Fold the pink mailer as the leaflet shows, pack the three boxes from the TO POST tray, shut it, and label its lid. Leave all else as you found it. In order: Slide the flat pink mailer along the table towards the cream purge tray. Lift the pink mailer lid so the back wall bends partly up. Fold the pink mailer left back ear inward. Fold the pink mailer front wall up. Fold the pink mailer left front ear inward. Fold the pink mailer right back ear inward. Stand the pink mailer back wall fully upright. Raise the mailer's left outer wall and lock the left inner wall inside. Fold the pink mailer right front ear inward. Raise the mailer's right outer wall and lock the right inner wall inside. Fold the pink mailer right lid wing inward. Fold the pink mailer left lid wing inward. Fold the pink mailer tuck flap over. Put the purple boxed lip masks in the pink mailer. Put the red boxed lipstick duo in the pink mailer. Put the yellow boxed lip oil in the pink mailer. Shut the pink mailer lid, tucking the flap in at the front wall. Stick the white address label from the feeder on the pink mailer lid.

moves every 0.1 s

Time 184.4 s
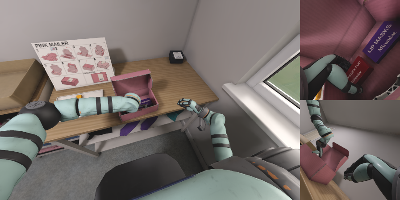C553 R546618333426547547460412525000t512535605i518543606m504542605e581620237 L468635334484599494538500407059t512498605i518427606m504426606e418570285

Ri500501500
Ri500501500 Li500499500
hold
Ri500502500 L499497499
Ri500502500 L499494499
Ri500502500 L500486499
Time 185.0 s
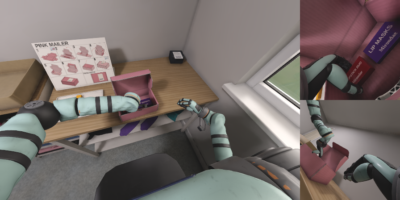C553 R546618333426547547460412525000t512535605i517543606m504542605e581620237 L468634334484599494538500407060t512497605i518425606m504424606e418569285

Ri500502500 L500474499
Ri500502500 L500475498
Ri500502500 L499487499
Ri500502500 L499496499
Ri500501500
hold
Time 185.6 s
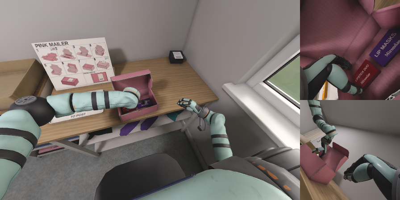C553 R546618333426547547460412525000t512535605i517543606m504542605e581620237 L468626334484599494538500407060t512497605i518425606m504424606e417565285

hold
hold
L502475493t500497500i500503500m500504500
L504455486t500496500i500504500m500505500
Ri501502500 L505463473t500496500
Ri501502500 L502480462t500496500i500504500m500503500
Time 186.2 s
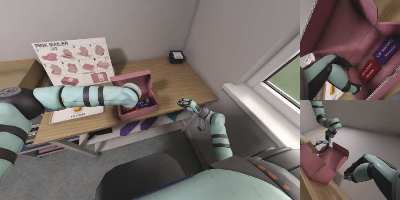C553 R546618333426547547460412525000t512535605i518543606m504542605e581620237 L469613326484599494538501407053t512494605i518428606m504429606e414557286

Ri500502500 L484491464i500501500
Ri500502500 L466495472t501493500i500504500m500503500
Ri500502500 L457498478t500501500i500500499m500501500
Ri500502500 L457499482499501500500t500496500i500504500m500502500
Ri500502500 L466499491500507501500t500501500i500499500m499500500
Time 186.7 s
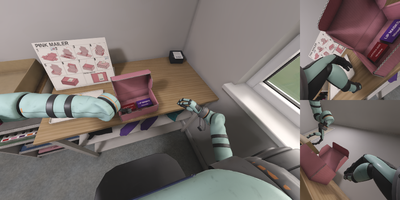C553 R546618333426547547460412525000t512535605i518543606m504542605e582620237 L452611314484599495535501406045t513490605i518432605m504431606e397553277

Ri500502500 L477500501500514501500t500501500
Ri500502500 L481500506499518501500
Ri500502500 L481500507499519500500
Ri500502500 L481500506500518500500
Ri500502500 L481500506501518500500
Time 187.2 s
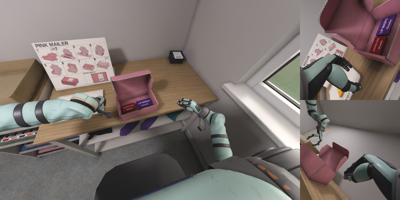C553 R546618333426547547460412525000t512535605i517543606m504542605e582620237 L441612317483598500502500400048t513491605i518430605m503431606e383555263

Ri500502500 L481500506500518500500
Ri501502500 L482499506500519500500
Ri501502500 L482500507500519500500
Ri500502500 L481500507500518500500
Ri500502500 L482500506500518500500
